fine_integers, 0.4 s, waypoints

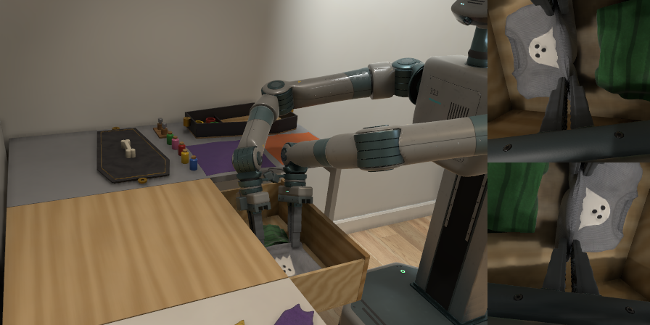R 674 -47 653, -2 43 -90, -1 90 43, 8. L 561 -47 652, 15 42 -89, 0 -90 -43, 6. Base. Camera 1188 907 1423, -39 -82 -42, -91 40 6
67425,-4700,65295,155,-30516,-6817,779,56080,-4725,65185,-26920,438,-2046,557,0,0,0

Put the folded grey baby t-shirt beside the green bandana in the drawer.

67447,-5626,63580,142,-30476,-6996,728,56085,-5656,63557,-26739,457,-2038,0,-2,-3,0
